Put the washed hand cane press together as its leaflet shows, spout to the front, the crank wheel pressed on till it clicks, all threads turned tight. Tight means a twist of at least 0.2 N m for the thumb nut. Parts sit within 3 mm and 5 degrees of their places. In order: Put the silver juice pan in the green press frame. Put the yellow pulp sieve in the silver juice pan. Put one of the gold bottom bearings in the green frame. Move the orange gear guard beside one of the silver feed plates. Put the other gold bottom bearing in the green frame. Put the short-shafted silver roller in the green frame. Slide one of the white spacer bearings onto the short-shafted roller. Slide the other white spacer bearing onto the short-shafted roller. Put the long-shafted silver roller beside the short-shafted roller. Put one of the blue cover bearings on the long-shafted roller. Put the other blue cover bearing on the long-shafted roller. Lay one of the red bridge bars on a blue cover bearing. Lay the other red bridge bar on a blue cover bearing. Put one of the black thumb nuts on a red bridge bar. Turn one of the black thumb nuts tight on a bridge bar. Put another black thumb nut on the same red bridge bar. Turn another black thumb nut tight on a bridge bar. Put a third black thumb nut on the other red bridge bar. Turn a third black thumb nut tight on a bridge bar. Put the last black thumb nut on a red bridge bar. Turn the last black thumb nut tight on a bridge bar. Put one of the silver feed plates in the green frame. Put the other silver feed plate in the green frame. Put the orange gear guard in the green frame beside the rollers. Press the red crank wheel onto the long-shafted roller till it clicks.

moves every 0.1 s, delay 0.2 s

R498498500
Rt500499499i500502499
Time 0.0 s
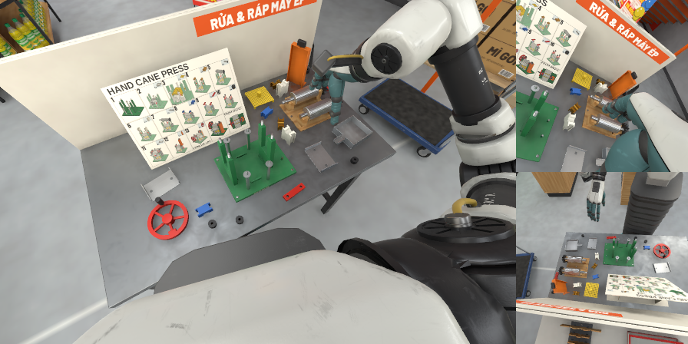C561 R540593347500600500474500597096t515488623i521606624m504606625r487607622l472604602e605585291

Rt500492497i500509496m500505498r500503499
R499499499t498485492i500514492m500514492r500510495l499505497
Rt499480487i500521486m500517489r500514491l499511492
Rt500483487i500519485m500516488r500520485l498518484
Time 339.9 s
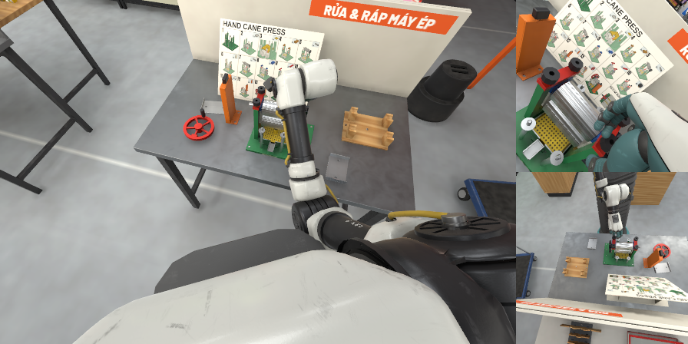C561 R530629378500600500496500600033t515523624i524571625m508571625r490540566l478539560e536623287

R516499497m499499500
R512498493m499495498
R510498489i499495499m500494498
R506498486i499492499
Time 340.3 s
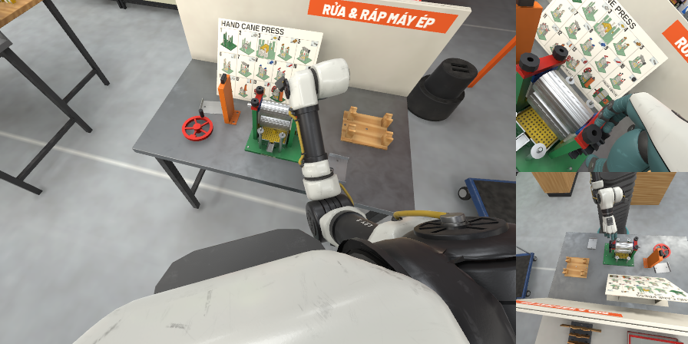C561 R536630378500600500497500600038t515523624i525576626m506577627r490540566l478539560e542623287

R502499483i499489498
R495499484i499487498m500499500
R488499486i500488499
R483498491
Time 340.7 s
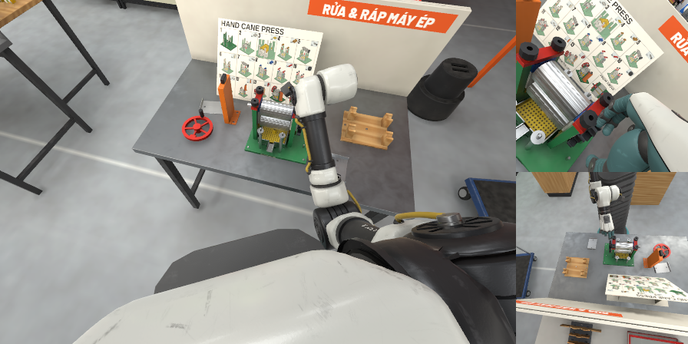C561 R539630373501600500498500600035t515523624i523574625m507572625r490540566l478539560e546625283

R483498497i501501501
R485499500i501504501
R486500501i501505500
R486500504
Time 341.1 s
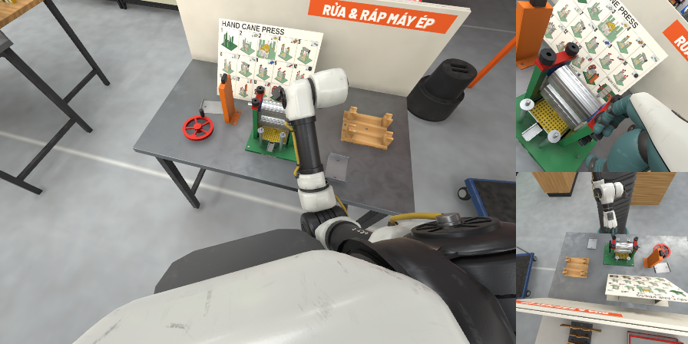C561 R533630371501600500497500600030t515523624i523566625m506569625r490540566l478539560e540626282

R487500508i500502500
R491501512m501505501
R497501514m501507502
R504501513m501509503
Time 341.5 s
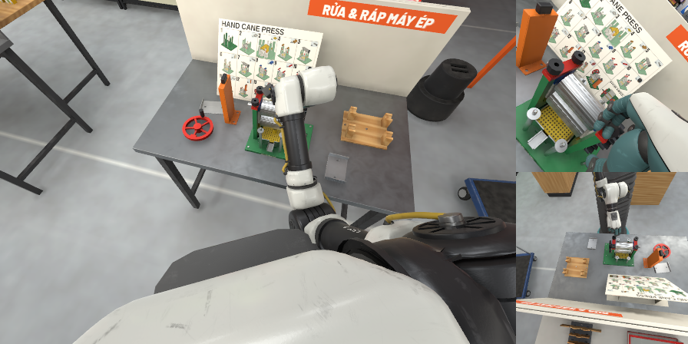C561 R528630373500600500497500600030t515523624i524571625m506566624r490540566l478539560e533625283

R510500511m500511504
R516500507m499512504
R519502503m499510503
R513502500m498503501
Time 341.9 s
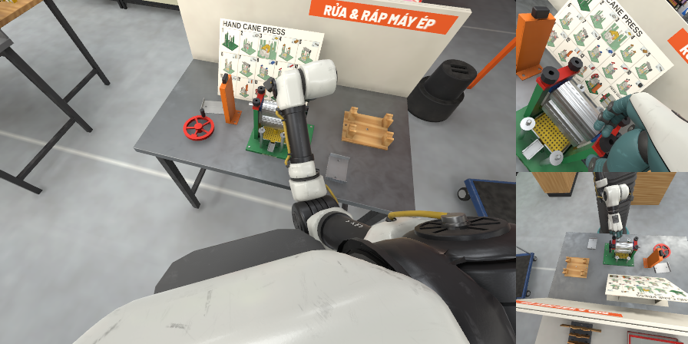C561 R530630378500600500496500600033t515523624i524571625m508572626r490540566l478539560e536623287

Rm499498500
Rm500494499
Ri499497499m500494498
R500498498
